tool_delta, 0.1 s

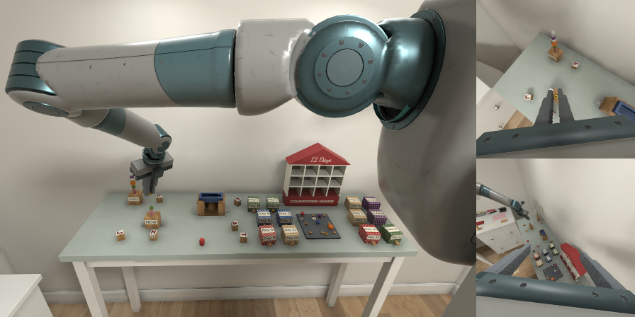R 455 64 752, -69 65 32, 52 13 85, 128. L -311 501 746, -29 91 29, 70 0 72, 12. Base. Camera 662, 2 43 90, 100 -4 0

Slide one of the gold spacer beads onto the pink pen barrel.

R500500500500500500500 L498500505500500500497 B500500500
